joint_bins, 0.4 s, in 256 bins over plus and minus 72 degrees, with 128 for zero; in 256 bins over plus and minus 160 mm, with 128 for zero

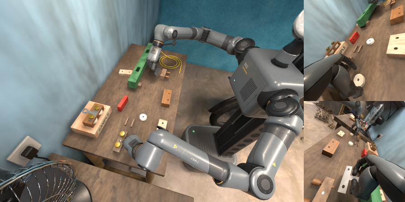R joints 54 65 -38 102 98 -71 -22, 598 -176 92, -1 0 -100, 42 91 -1, 2, tips 17 32 108, 25 56 109, 6 44 66, -13 42 58. L joints 42 61 -25 84 88 -72 -30, 653 329 35, 0 0 -100, -67 74 0, 35, tips 17 -11 123, 27 -82 125, 6 -44 75, -13 -40 67. Torso joints 552. Base. Camera 608 555 674, -1 -62 -78, -100 -6 6

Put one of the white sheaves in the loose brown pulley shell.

128 128 128 128 128 128 128 0 128 128 128 128 128 128 128 128 128 128 128 128 127 127 128 128 127 129 127 77 128 125 128 128 131 128 128 128 128 128 127 129 128 128 128 128
